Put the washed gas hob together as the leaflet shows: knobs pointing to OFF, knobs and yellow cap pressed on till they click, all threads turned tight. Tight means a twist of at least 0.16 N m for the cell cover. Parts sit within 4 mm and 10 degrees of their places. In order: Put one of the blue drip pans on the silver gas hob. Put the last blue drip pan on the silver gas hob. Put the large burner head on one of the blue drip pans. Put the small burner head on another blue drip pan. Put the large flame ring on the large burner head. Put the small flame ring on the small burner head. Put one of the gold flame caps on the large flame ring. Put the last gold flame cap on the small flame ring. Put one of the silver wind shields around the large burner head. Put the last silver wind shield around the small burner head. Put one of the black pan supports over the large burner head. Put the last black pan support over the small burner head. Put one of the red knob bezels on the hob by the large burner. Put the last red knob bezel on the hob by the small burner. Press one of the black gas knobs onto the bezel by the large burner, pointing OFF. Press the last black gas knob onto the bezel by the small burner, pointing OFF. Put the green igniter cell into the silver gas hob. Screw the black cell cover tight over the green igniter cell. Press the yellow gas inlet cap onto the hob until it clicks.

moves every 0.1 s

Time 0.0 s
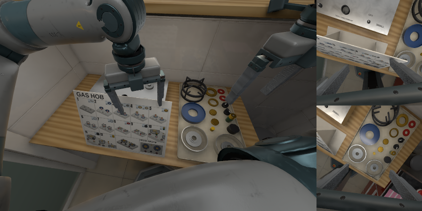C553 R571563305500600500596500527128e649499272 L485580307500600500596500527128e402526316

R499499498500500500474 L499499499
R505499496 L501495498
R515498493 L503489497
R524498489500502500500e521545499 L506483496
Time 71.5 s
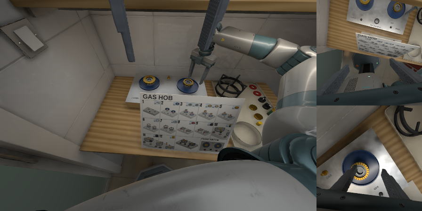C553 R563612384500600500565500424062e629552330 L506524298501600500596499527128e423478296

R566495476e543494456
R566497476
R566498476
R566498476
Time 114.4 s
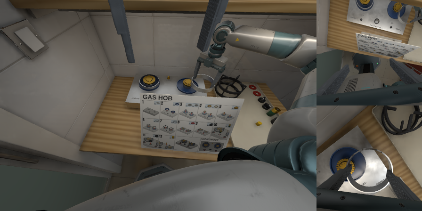C553 R567610376501600499565499424110e636545323 L506525299501600500596499527128e423479297

R447509540
R455523534
R470530522e472509523
R484528512
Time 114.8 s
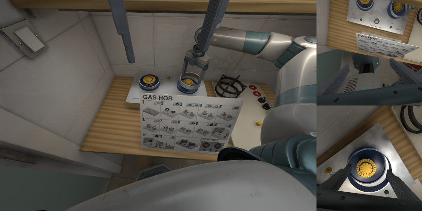C553 R553617387501600499565499424110e622546336 L506525298501600500596499527128e423479297

R494519504
hold
hold
hold
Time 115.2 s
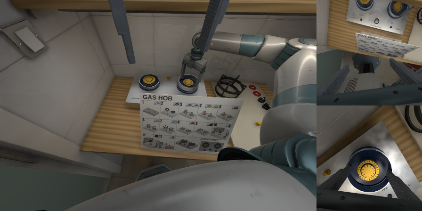C553 R552620388500600500565500424110e620548337 L506525298501600500596499527128e423479297

hold
hold
R499502499
R498506499
R498508500
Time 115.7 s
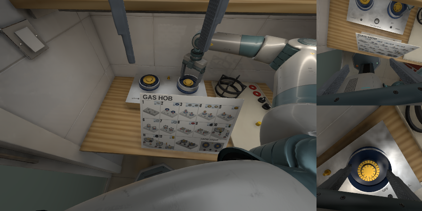C553 R552621388500600500565500424110e620548337 L506525298501600500596499527128e423479297

R498509499
R499509499
R499508499
R500505499
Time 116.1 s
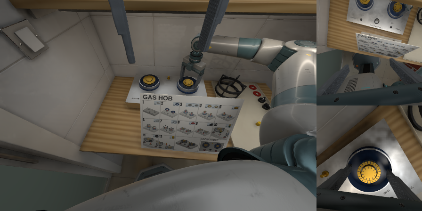C553 R552625388500600500565500424110e620550337 L506525298501600500596499527128e423479297

hold
hold
hold
R500501499500500500490
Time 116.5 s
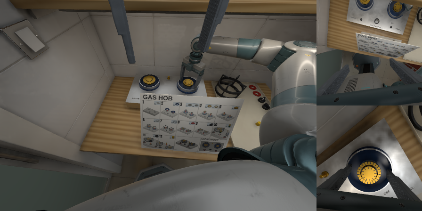C553 R552625388500600500565500424110e620550338 L506525299501600500596499527128e423479297

hold
R499500499500500500497
hold
R499496498
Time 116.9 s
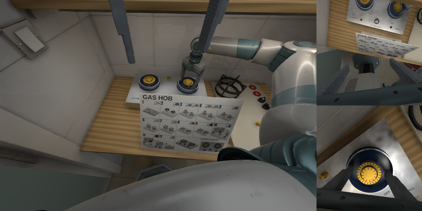C553 R552626388500600500565499424098e619550338 L506525298501600500596499527128e423479297

R499489498
R501479498
R510468498
R523462497
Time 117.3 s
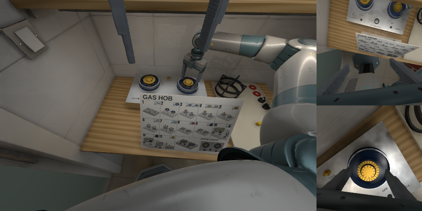C553 R553619388500600500565500424098e620548337 L506525298501600500596499527128e423479297

R543469496
R559480495500500500460
R569490494500500500460
R573495494500500500460e538499462
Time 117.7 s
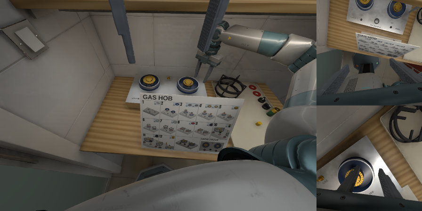C553 R572613387500600500565500424058e631546328 L506525298501600500596499527128e423479297

R573496494500500500465
R573497494
R574497493
R574498493
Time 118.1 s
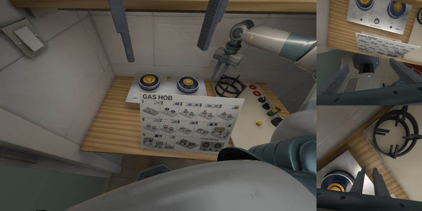C553 R596612385499600500566500424023e642546316 L506524299501600500596499527128e423479297

R572500494
R567502494
R554503495
R540503496
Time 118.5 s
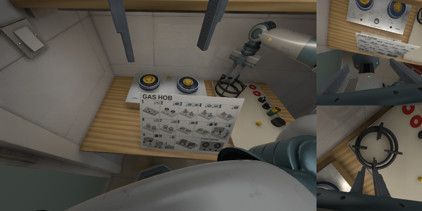C553 R616613384499600500565500424023e648548306 L505524299501600500596499527128e423479297

R523501497
hold
hold
hold
hold
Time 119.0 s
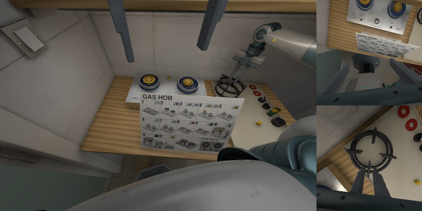C553 R621613383500600500565500424023e650548303 L505524299501600500596499527128e423479297

R500509499
R500517498
R500520498
R500516498
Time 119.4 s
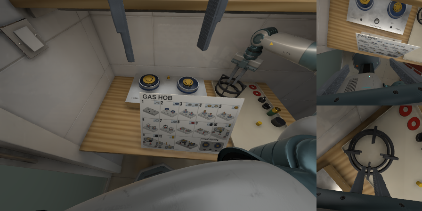C553 R621618383500600500565500424023e650549303 L505524299501600500596499527128e423479297

R499510498
R499505499
hold
R499500499
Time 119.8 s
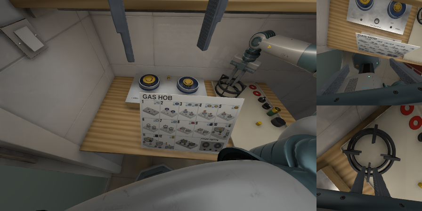C553 R621620383500600500565500424023e650549303 L505524299501600500596499527128e423479297

hold
R499499498500500499477
hold
hold
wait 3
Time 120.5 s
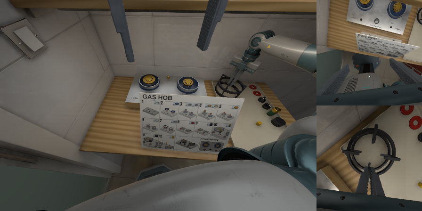C553 R621620383500600500565500424008e650549303 L505524299501600500596499527128e423479297

R499493499
R498486499e498495502
R488473500e496491505
R474464500
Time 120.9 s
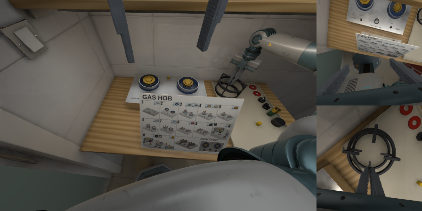C553 R619617383500600499565499424008e649549303 L505525299501600500596499527128e422479297

R456462500
R442468501
R433475502501500500500
R429481501
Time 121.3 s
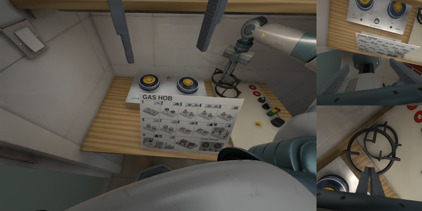C553 R601608384500600499565499424008e646546310 L505525299501600500596499527128e422479297

R428483501
R428485500501501500500e471492536
R428486500e468489536
R427487501
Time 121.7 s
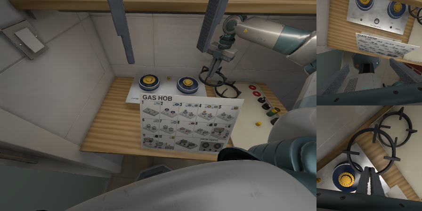C553 R578604384500600499564500423008e637544321 L505525298501600500596499527128e423479297

R427490501
R427491501
R427494500
R427496500
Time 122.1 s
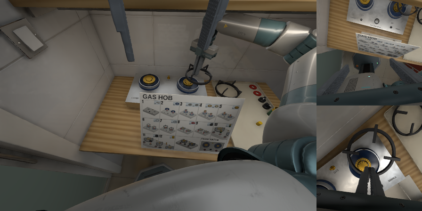C553 R555601385500600499564499423008e624540333 L506524298501600500596499527128e423479296

R427497501
R426497501501501500500e446494534
R426496501e443493532
R427496501e440493530
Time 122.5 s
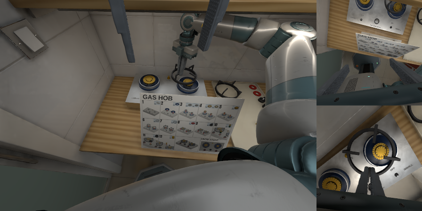C553 R531602386500600499563499423008e608539344 L506525298501600500596499527128e423479296

R427497500e439496527
R427497500e435497525
R427497500e433497522
R427497501e433496518
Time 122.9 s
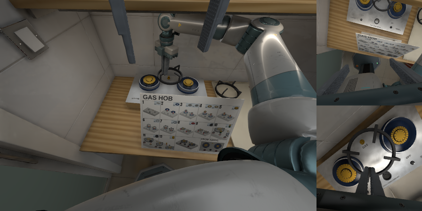C553 R508602386500600499563499423008e588538352 L506525298501600500596499527128e424479296

R427497501
R428498500501501499500
R431503500
R437509500
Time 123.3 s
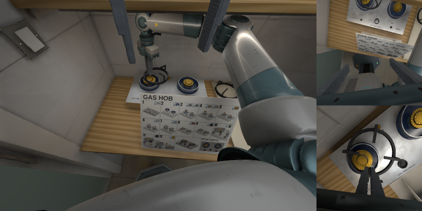C553 R485603387500600499563499422008e567538357 L506525298501600500596499527128e424479296

R454515500
R472516499
R488512499
hold
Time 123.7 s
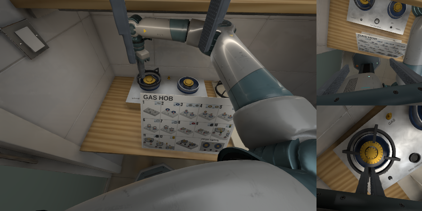C553 R475609387500600499563499422008e555541357 L506525298501600500596499527128e424479296

hold
hold
hold
R500503499
R501508498502500499500
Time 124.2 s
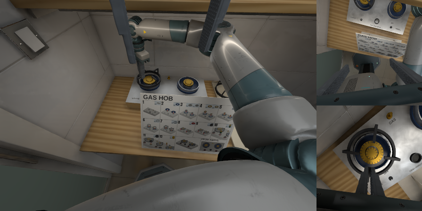C553 R475610387500600499563499422008e555542357 L506525298501600500596499527128e424479296

R501513498
R501514498
R501512497
R500509498
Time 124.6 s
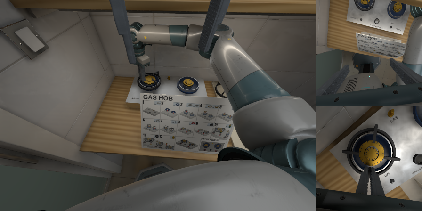C553 R476615387500600500563500422008e555544358 L506525298501600500596499527128e424479296

R500507498
R500505499
R500505499
R500505499
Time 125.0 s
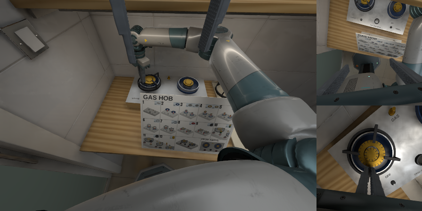C553 R476618387500600500563500422008e555546358 L506525298501600500596499527128e424479296

hold
hold
hold
R500500498500500500512
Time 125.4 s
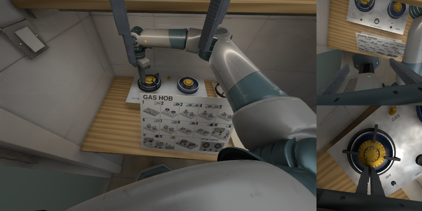C553 R476618387500600500563500422013e555547358 L506525298501600500596499527128e424479297

hold
hold
R500500499
R500496499
R500488499
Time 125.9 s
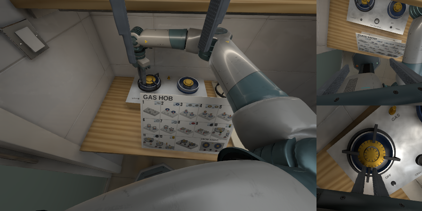C553 R476618387500600500563500422020e555547358 L506525298501600500596499527128e424479297

R507478499
R521471498
R538472498
R554480497500499500500
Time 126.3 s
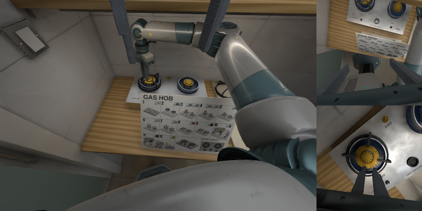C553 R483610387500600500563500422020e561543358 L506525298501600500596499527128e424479297

R564490497500499500504
R570497497
R571500497e561500488
R571501497e562499484
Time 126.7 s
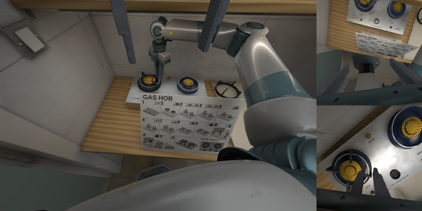C553 R505609386500600501564501423024e581542355 L506525298501600500596499527128e424479297

R570502496
R570502496
R570503496
R570503496499499499500
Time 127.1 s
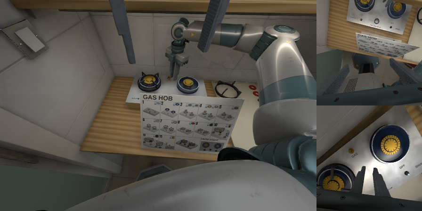C553 R528610386500600501564501423024e602542348 L506525298501600500596499527128e424479297

R570504497
R570503497
R570503497
R570503497
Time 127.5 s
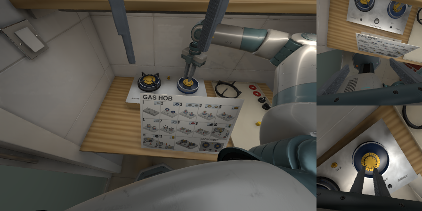C553 R551612385500600500564500423024e619545338 L506525298501600500596499527128e423479297

R570505497e544504465
R570507496e540504465
R570509496e537505465
R569512496500499499500e534506465
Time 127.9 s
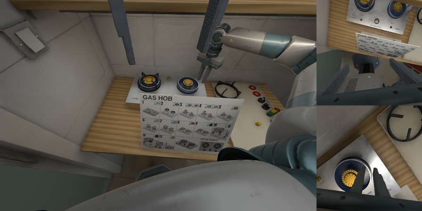C553 R573615385500600500564500423024e633546327 L506525299501600500596499527128e423479297

R568514497
R568516497
R568517497
R568517497
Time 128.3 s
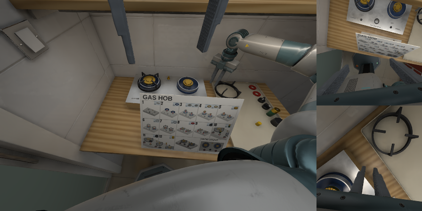C553 R595620384500600500565500424024e642549315 L506525299501600500596499527128e423479297

R567517497
R564516496
R555514497
R543510497
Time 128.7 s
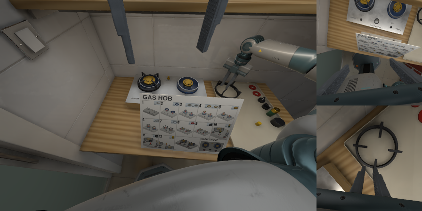C553 R615626383500600500565500424024e648551306 L505525299501600500596499527128e423479297

R528506498
hold
R505500499
hold
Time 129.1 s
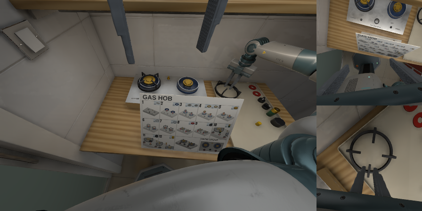C553 R621627383500600500565500424024e650551304 L505525299501600500596499527128e423479297

hold
R500508499500499500500
R500517499
R500520498
R499516499
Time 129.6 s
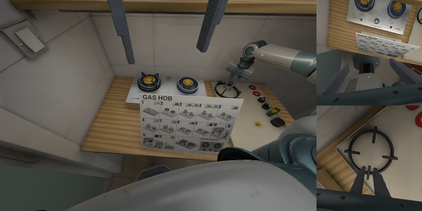C553 R621632383500600500566499425024e650552304 L505525299501600500596499527128e423479297

R499509499
R499505499
hold
hold
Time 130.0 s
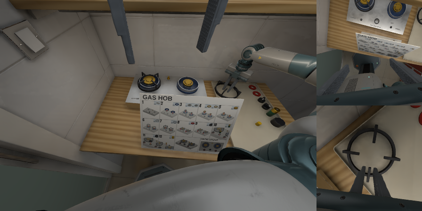C553 R621635383500600500566500425024e649553304 L505525299501600500596499527128e423479297

hold
R499498499500500500476
hold
hold
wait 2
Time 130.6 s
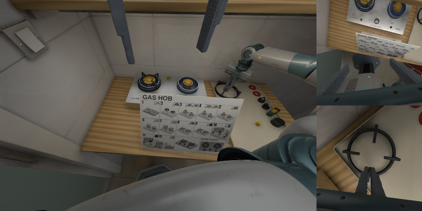C553 R621635383500600500566500424008e649553304 L505525299501600500596499527128e423479297

hold
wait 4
R500490499
R498479499
R490465499
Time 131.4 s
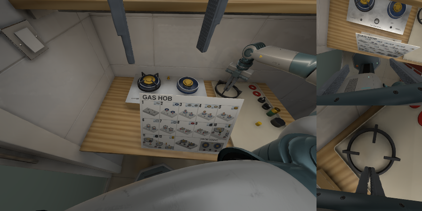C553 R620632383500600499566499424008e649552304 L505525299501600500596499527128e422479297

R478455498
R462451497e494488510 Le502501501
R450454497501501499500
R442459497
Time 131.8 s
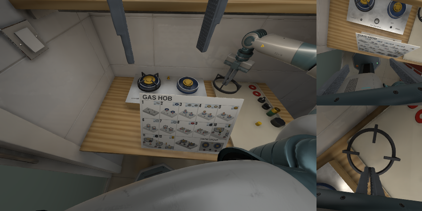C553 R609618383500600499565499424008e648549306 L505525298501600500596499527128e422479297

R439464497
R438466497501500500500
R437468497
R435471496501500500500e475487531
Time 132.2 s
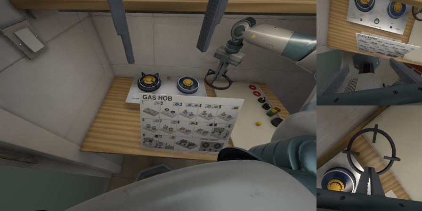C553 R589608382500600499564499423008e642546315 L505525298501600500596499527128e423479297

R434475496
R432481496501501500500
R431487496
R431492496
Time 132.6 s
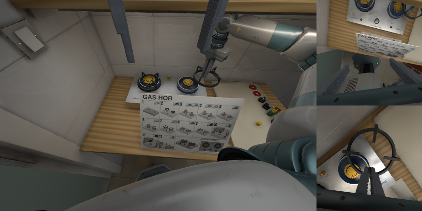C553 R567602381500600499563500423008e633542325 L506525298501600500596499527128e423479297

R431496496
R435502495e459496534
R441509496e463499529
R457514496501501499500e472501521
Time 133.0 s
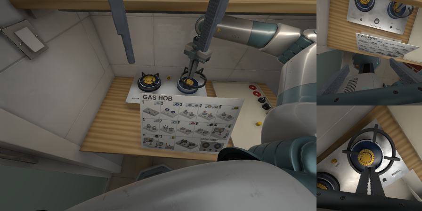C553 R547604380500600499564500423008e621541336 L506525298501600500596499527128e423479296

R474516497
R488511498
R496505499501500500500
hold
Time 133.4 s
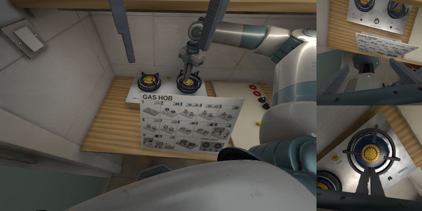C553 R543609380500600500563500422008e617542339 L506525298501600500596499527128e423479296

hold
R499497499501500499500
hold
R500500499
